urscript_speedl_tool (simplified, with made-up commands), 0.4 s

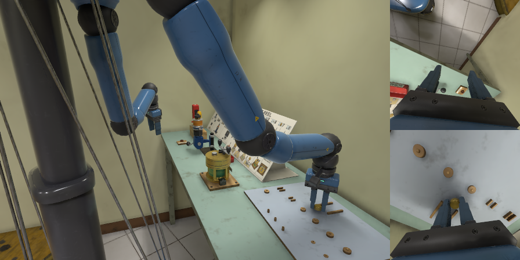R 411 495 685, 0 100 0, -85 0 53, 23. L -227 366 1198, 2 99 14, -59 -10 80, 64. Base. Camera 527, -1 30 96, 100 3 0

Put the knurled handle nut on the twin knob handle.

right: speedl(in_tool([-0.031, 0.086, -0.085, -0.01, 0.01, -0.74]), a=5)
right: rq_move(255)
left: speedl(in_tool([0.000, 0.000, 0.000, 0.00, 0.00, 0.00]), a=5)
left: rq_move(81)
set_base([0.000, 0.000, 0.000])
